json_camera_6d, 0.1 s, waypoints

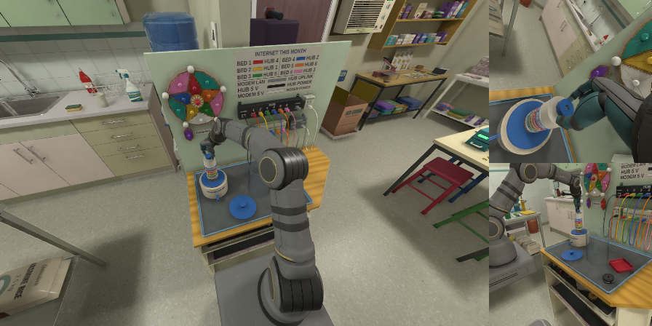R -167 -35 764, -1 72 70, -80 -42 42, 20, tips 13 17 104, 13 62 106, 6 37 56. Base. Head -18 44. Camera 765, 0 -72 -69
{"arm": {"position": [-0.167, -0.035, 0.764], "rotation": [-0.596, 0.555, -0.580, -0.803, -0.422, 0.421], "gripper": 0.020, "thumb": [0.013, 0.017, 0.104], "index": [0.013, 0.062, 0.106], "middle": [0.006, 0.037, 0.056]}, "base": [0.000, 0.000, 0.000], "head": [-0.315, 0.768]}

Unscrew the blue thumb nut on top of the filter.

{"arm": {"position": [-0.169, -0.043, 0.761], "rotation": [-0.990, 0.093, -0.109, -0.143, -0.716, 0.683], "gripper": 0.027, "thumb": [0.013, 0.012, 0.104], "index": [0.013, 0.067, 0.105], "middle": [0.006, 0.037, 0.061]}, "base": [0.000, 0.000, 0.000], "head": [-0.313, 0.768]}
